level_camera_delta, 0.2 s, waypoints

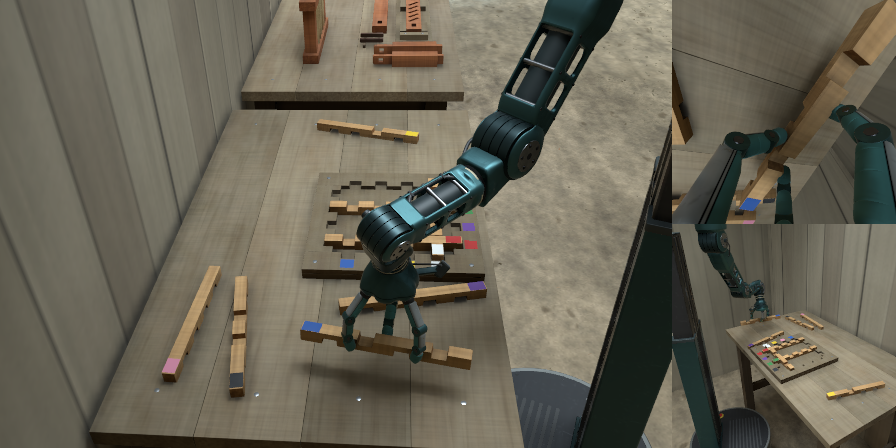R 54 824 787, -5 98 -17, -25 -18 -95, 70, tips 0 -5 149, 54 31 155, -54 31 155. Base. Camera 890, -2 60 80, 100 4 0

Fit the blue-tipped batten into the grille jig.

R474493513501529500485t500508495i493496500m506496500 B500500500
